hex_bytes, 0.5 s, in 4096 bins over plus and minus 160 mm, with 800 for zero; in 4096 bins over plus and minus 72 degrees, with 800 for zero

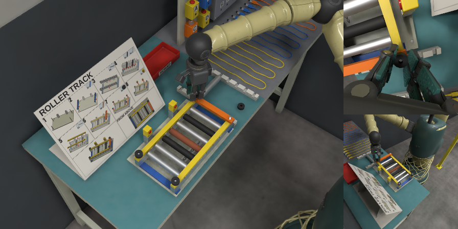R 85 1057 845, 0 100 0, -31 0 95, 23. Base. Camera 1151, 0 82 58, 100 0 0

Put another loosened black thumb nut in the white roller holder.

8008007F08097F71A4E06800800800
